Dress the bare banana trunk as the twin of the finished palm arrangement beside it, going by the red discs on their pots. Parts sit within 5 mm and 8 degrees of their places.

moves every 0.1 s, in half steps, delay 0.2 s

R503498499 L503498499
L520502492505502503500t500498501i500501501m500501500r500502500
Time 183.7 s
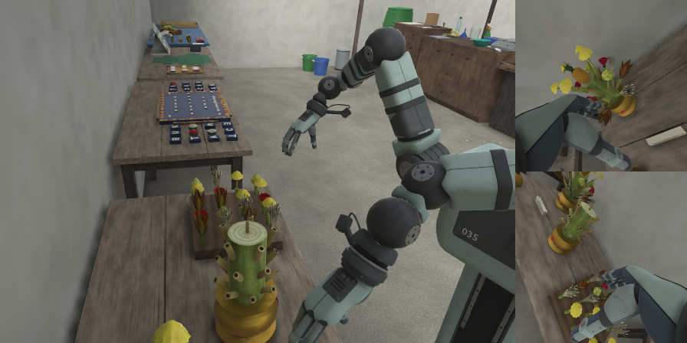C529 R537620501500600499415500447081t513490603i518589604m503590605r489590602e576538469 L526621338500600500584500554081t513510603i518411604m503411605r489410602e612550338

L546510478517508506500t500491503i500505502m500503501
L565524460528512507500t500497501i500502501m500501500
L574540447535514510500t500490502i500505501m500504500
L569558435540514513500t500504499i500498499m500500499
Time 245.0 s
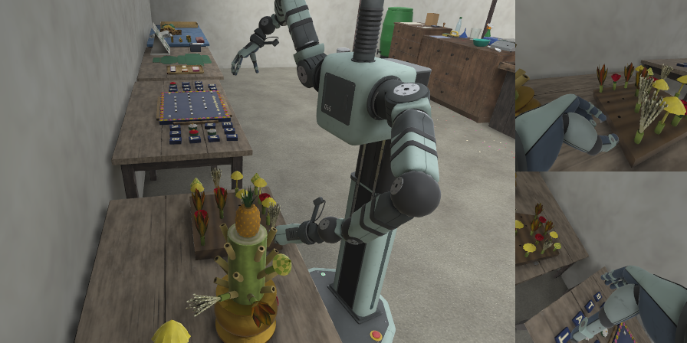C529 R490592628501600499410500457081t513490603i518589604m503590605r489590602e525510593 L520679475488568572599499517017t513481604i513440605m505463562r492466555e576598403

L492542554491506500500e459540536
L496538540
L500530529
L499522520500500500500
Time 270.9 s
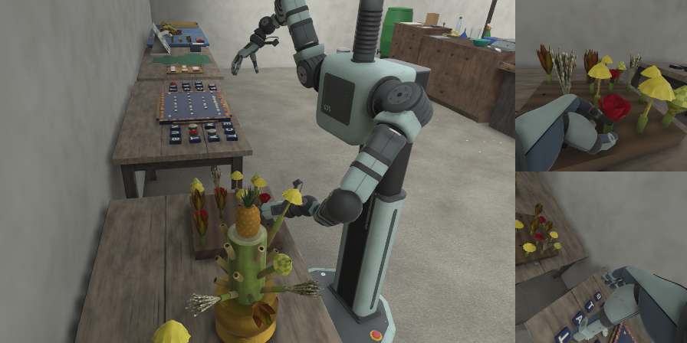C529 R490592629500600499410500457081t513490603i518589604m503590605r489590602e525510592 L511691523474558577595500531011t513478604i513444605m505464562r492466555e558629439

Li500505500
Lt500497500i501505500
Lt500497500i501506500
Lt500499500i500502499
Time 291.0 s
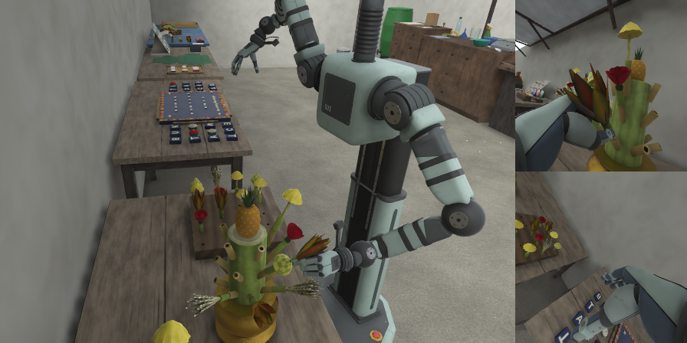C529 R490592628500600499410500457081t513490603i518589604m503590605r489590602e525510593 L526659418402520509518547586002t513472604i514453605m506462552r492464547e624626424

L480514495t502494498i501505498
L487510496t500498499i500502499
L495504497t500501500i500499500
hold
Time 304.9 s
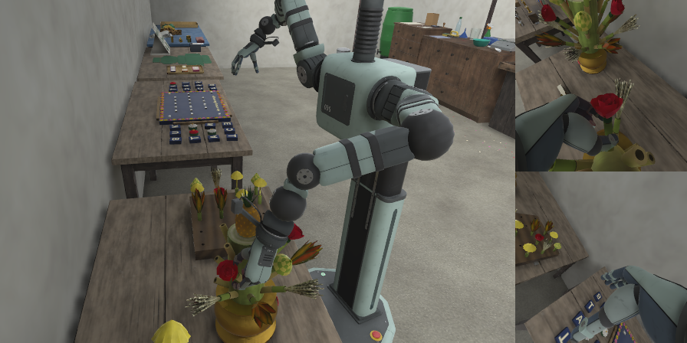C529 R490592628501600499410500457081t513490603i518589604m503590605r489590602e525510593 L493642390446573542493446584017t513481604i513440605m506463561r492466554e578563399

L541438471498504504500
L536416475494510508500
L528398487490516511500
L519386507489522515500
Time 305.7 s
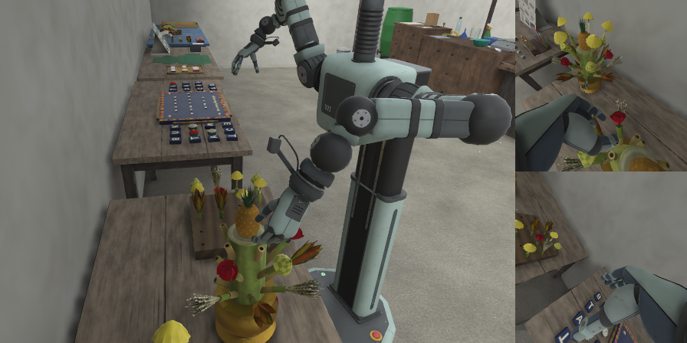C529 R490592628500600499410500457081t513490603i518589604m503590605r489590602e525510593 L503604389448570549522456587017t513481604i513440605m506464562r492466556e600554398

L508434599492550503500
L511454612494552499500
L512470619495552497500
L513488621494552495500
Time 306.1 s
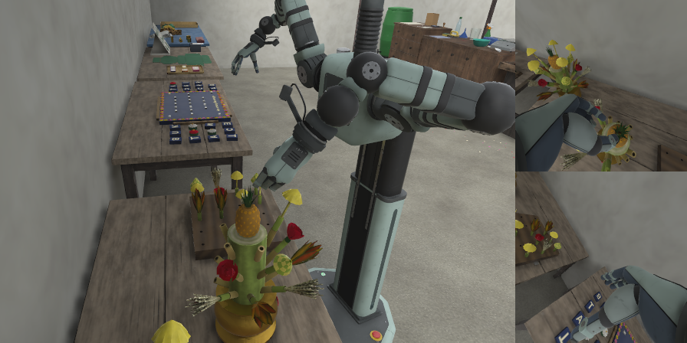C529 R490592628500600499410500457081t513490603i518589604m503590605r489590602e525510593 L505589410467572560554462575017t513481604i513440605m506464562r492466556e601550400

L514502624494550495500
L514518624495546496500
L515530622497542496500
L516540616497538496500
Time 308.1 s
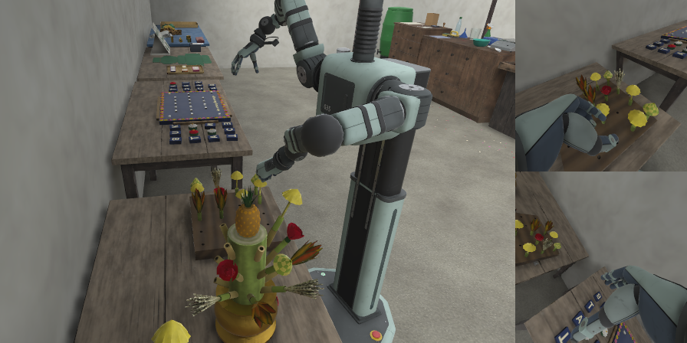C529 R490592629500600499410500457081t513490603i518589604m503590605r489590602e525510593 L512658520511578562598481507017t513481604i513440605m506464562r492466556e535584429

L485596546508492521500
L486584540508494521500
L485574535507496519500
L489556532504498511500
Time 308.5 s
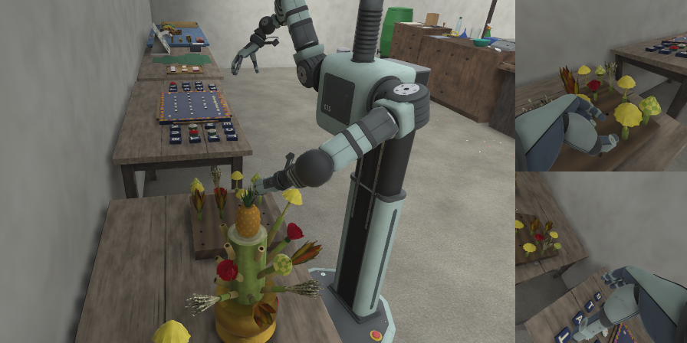C529 R490592629500600499410500457081t513490603i518589604m503590605r489590602e525510593 L509679532497575566599495510017t513481604i513440605m506464562r492466556e537607441

L496542531
L499530526
L499520520
L500510509
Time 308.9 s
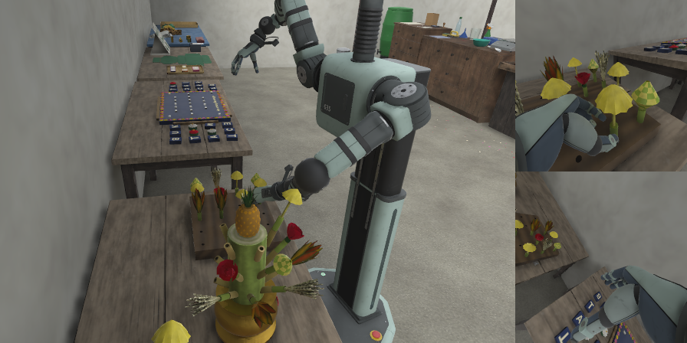C529 R490592629500600499410500457081t513490603i518589604m503590605r489590602e525510592 L507689539493574567599500511017t513481604i513440605m506464562r492466556e538615451

hold
L501500498
hold
Lt500499500
Lt500497500i500503500
Li500502500m500500499r500500499
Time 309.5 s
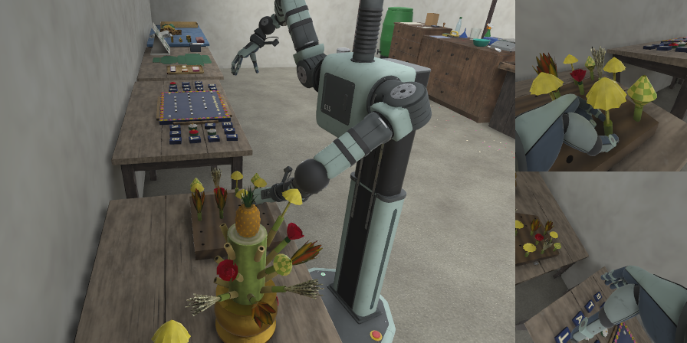C529 R490592629500600499410500457081t513490603i518589604m503590605r489590602e525510592 L507691540493574567599500511016t513481604i513441605m506464562r492466556e538617453

Lt500500501i500499500m499500500r499500500
Lt500498500i500501500r499500500
Lt500496500i500503500r500500501
Lt500495500r501500500
Lt500496500
Lt500496500i500503500
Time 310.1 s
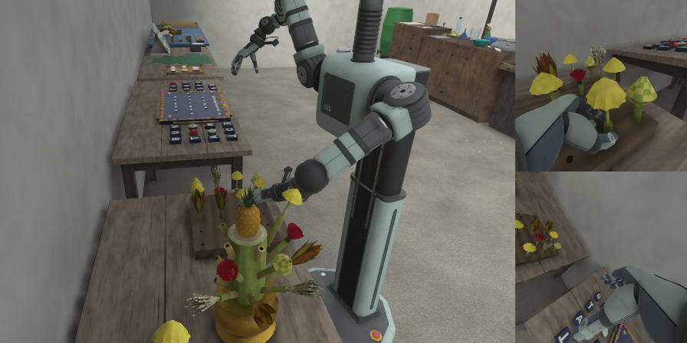C529 R490592629500600499410500457081t513490603i518589604m503590605r489590602e525510592 L507691540493574567599500511010t513476604i513444605m505464562r491466556e538617453

L503498499t500496500i500503500
Lt500496500i500503500
Lt500496500i500504500
Lt500496500
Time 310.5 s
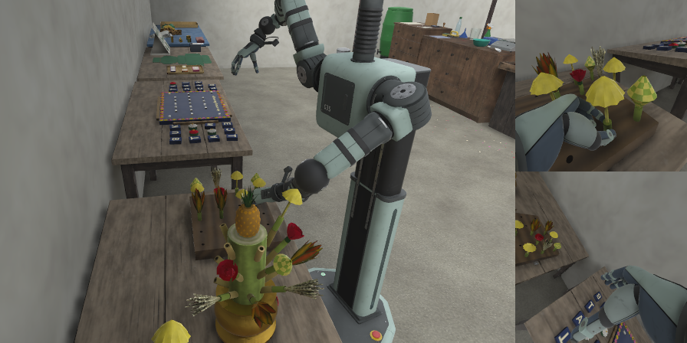C529 R490592629500600499410500457081t513490603i518589604m503590605r489590602e525510592 L507691540493574567599500511005t513472604i513446605m505464562r492466555e538616453

Lt500499500i499500500
Lt500495498i500504498m500500499r500500499
Lt500491496i501508497m501500497r500500497
L503496499i501509497
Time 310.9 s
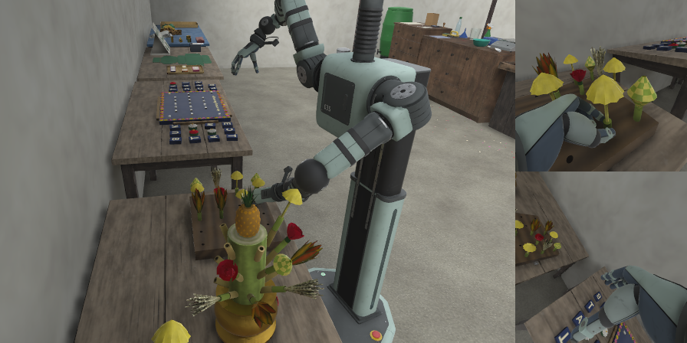C529 R490592629500600499410500457081t513490603i518589604m503590605r489590602e525510592 L507691540493574567599500511003t513471605i513447605m505464562r492466555e538616453

L503480499t500491497m500500497
L503460499i501508498m500500497r500500498e494484484
L504442497t501492498r500500498e491474476
L502426492502502501500m500500497r500500498e487462467
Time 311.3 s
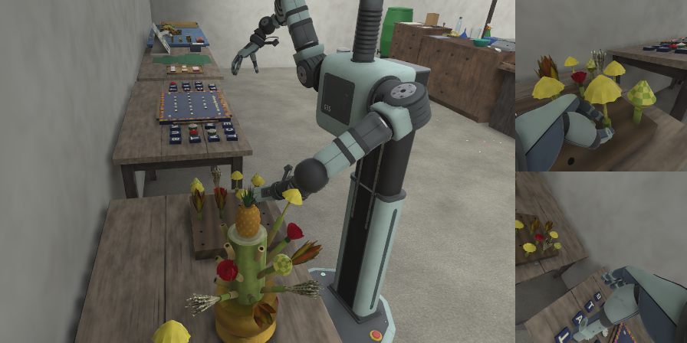C529 R490592629500600499410500457081t513490603i518589604m503590605r489590602e525510592 L507687540493574567599500511001t513469604i513448605m505463559r492466552e538615451

L504414473504506502500r500500498e487446449
L505406452505508503500e494430429
L506404432507512503500i501508497m500500498r500500498e508420413
L507402419509514504500
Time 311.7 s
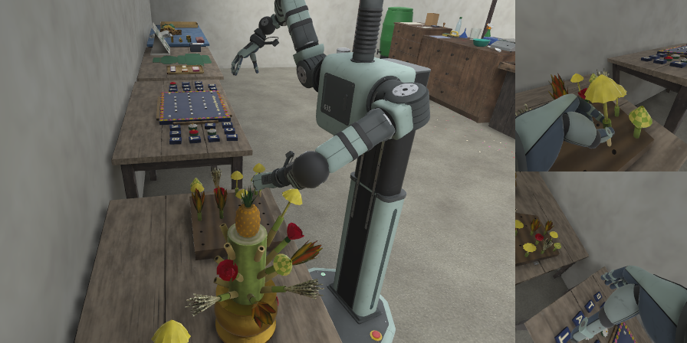C529 R490592629501600499410500457081t513490603i518589604m503590605r489590602e525510592 L507669534494572569600500508001t513469604i513449605m505463556r492466550e535603440

L508406413511516505500
L508406409511516505500i501508498m500499498r499499499
L510410409511514505500
L511412408513512506500
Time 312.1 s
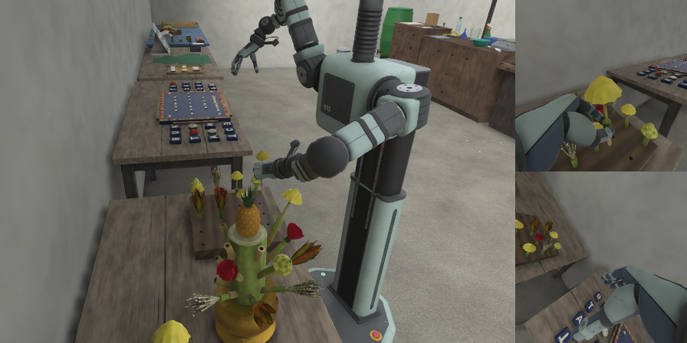C529 R490592628500600499410500457081t513490603i518589604m503590605r489590602e525510593 L508648516500567574600504497000t513469604i513449604m505463554r492466549e543583419

L510414405513510506500
L511414403511510505500t500491497r500499499e608436441
L512418404511508505500e614450452
L512416401513506506500e617462463
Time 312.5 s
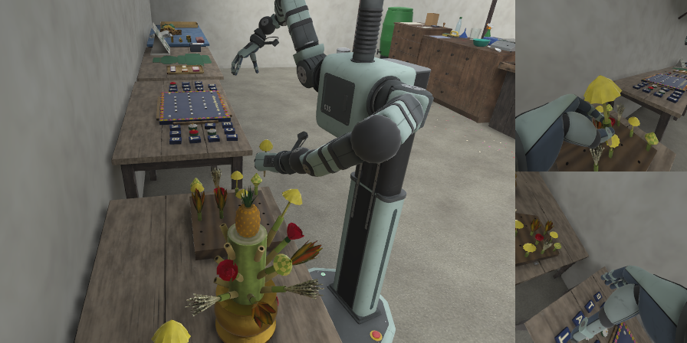C529 R490592628500600499410500457081t513490603i518589604m503590605r489590602e525510593 L510629496503560580599508490001t513469604i513450605m505462553r491465548e564567403

L513420402511506505500e617474474
L513420398511504505500
L513422398511500505500
L513426398511498505500
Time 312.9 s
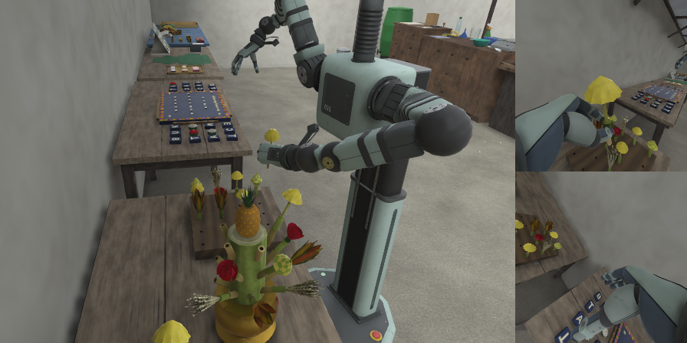C529 R490592628500600499410500457081t513490603i518589604m503590605r489590602e525510593 L512611474503553585598514488001t512469604i513450605m505462553r491464547e590561397

L512430395511496505500
L513434389510494502500
L512442386508492502500
L511448383508488502500
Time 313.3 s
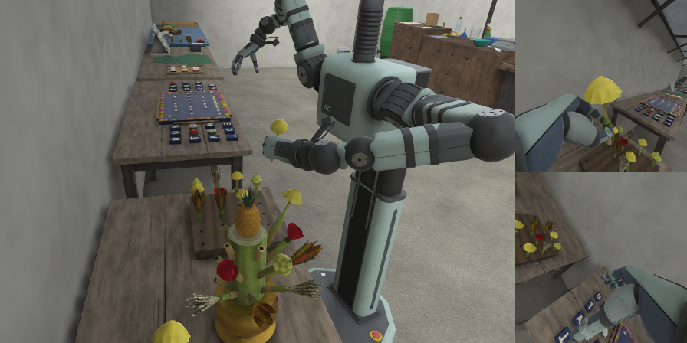C529 R490592628500600499410500457081t513490603i518589604m503590605r489590602e525510593 L514596451498546589598518492000t512469604i513450605m505462553r491464547e609564397

L510458381506484501500
L508470380505480498500
L506488376504478495500
L501506377503476495500t502492498r500499500
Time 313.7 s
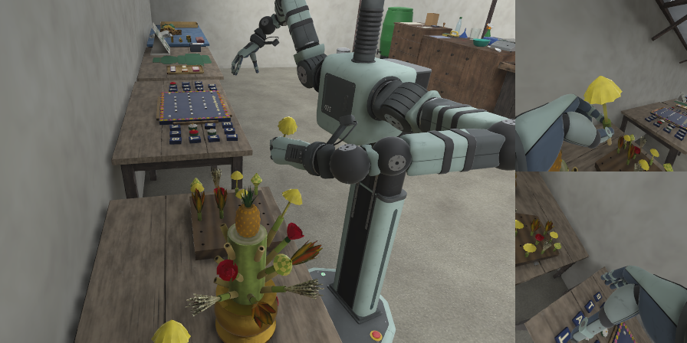C529 R490592628500600499410500457081t513490603i518589604m503590605r489590602e525510593 L516586424488541590598518505000t512469604i513450605m505462553r491464547e617568398

L496532383502474492500
L492552396500474491500
L488564419498480490500
L486574440497484492500
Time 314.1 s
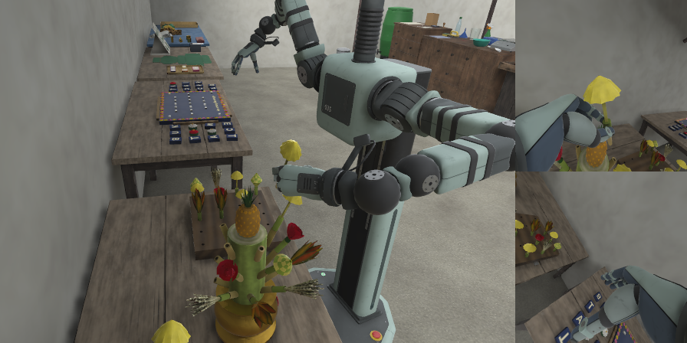C529 R490592628500600499410500457081t513490603i518589604m503590605r489590602e525510593 L514592399473541587596512524000t513469604i513450605m505462553r491464547e615568398

L485572466498488495500
L487566485498492495500
L489554499499494497500
L492540507
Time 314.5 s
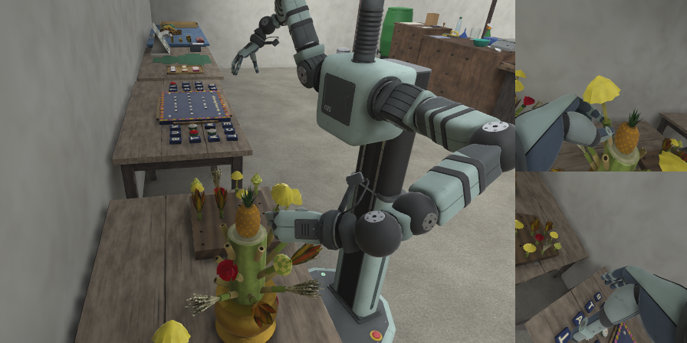C529 R490592628500600499410500457081t513490603i518589604m503590605r489590602e525510593 L511610389468544584594507533000t514469604i513449605m505462553r491463547e607569396

L497522507
hold
hold
hold
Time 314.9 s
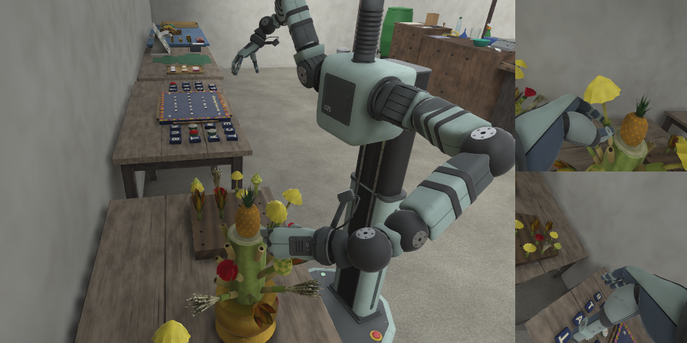C529 R490592628500600499410500457081t513490603i518589604m503590605r489590602e525510593 L510614390467544583594507533000t514469604i513449605m505462553r491463547e605570396

hold
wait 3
L501508507496498505500
L501516512492496507500
L501518512493496506500
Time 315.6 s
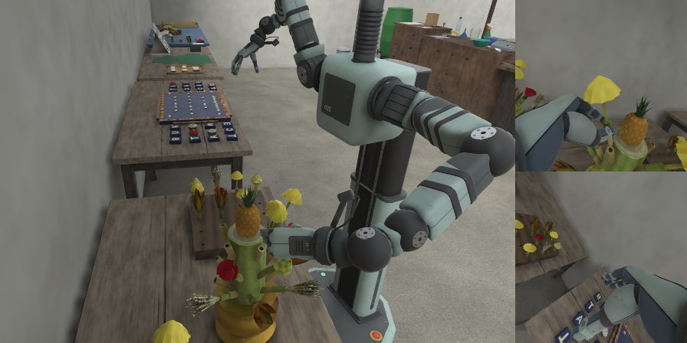C529 R490592628500600499410500457081t513490603i518589604m503590605r489590602e525510593 L510615391466545583594509534000t514469604i513449605m505462553r491463547e606571396

L500514509t500492497
L499512506
L497510505
L500510504
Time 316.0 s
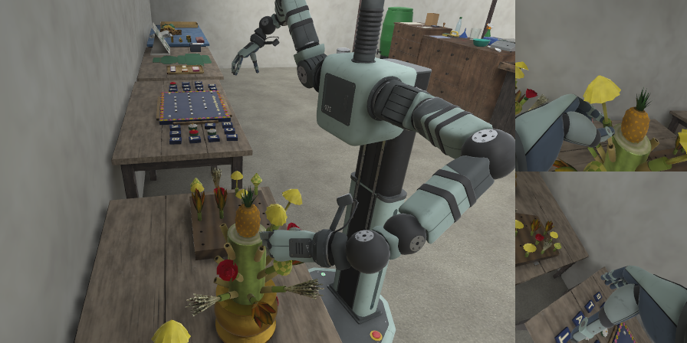C529 R490592628500600499410500457081t513490603i518589604m503590605r489590602e525510593 L509618392463546581593512535000t513469604i513449605m505462553r491463547e606572396

L500508504
L501504503
hold
hold
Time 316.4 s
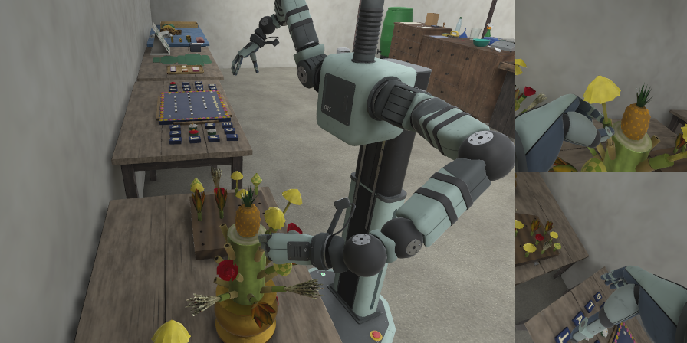C529 R490592628500600499410500457081t513490603i518589604m503590605r489590602e525510593 L509620393463546581593512535000t513469604i513449605m505462553r491463547e605572396

hold
L499510506
L498522510
L497526512
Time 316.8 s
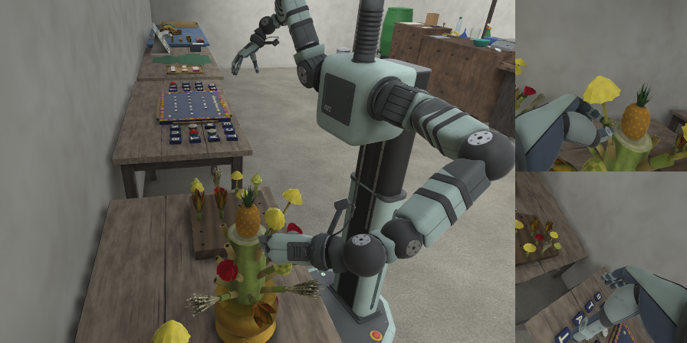C529 R490592628500600499410500457081t513490603i518589604m503590605r489590602e525510593 L509621393463546581593512535000t513469604i513449605m505462553r491463547e605572396

L495524511502500501500t500494498i501506498
L497516507t500498499i500502499
L501506503500500500500t500501500i500499500
hold
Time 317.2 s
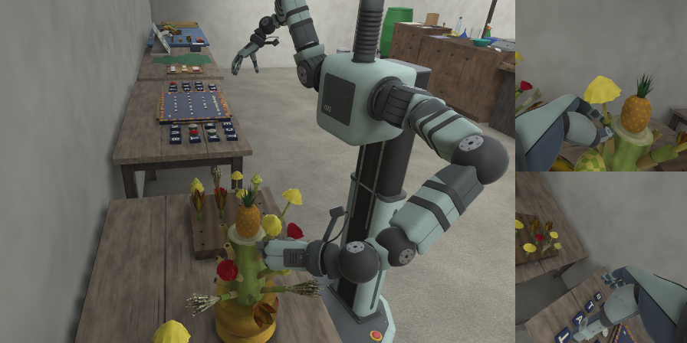C529 R490592628500600499410500457081t513490603i518589604m503590605r489590602e525510593 L507627395463546581593512535001t513469604i513449605m505462553r491463547e602575396

L503500504t500501500i500499500
Lt500501500i500499500
Lt500503500i500497500
Lt500509500i500493500m500501502r500501502
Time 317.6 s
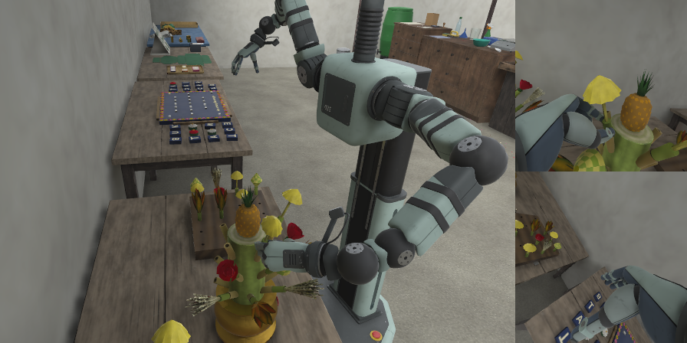C529 R490592628500600499410500457081t513490603i518589604m503590605r489590602e525510593 L508627395463546581593512535003t513471604i513447605m505462553r491463547e602575396

L502498501t500509500i500493500m500502504r500502505
L507492490m500502506r500502505
L515482474t500504500i500499500m500501506r500502506
L522474458m500500505
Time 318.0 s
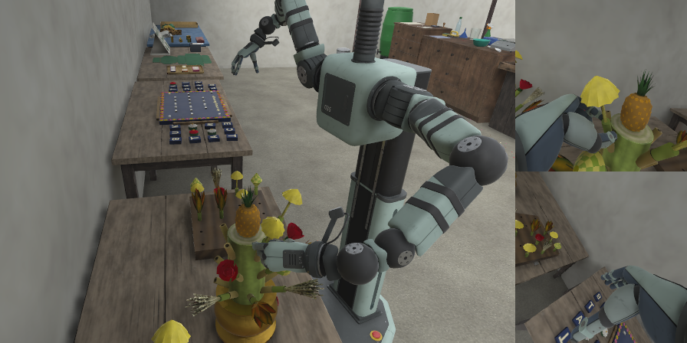C529 R490592628500600499410500457081t513490603i518589604m503590605r489590602e525510593 L508626394463546581593512535014t513479604i513441605m505464556r491465551e602574396

L526468446m500499504
L523460433494498499500
L515456421486498498500r500500501
L491444425479498497500
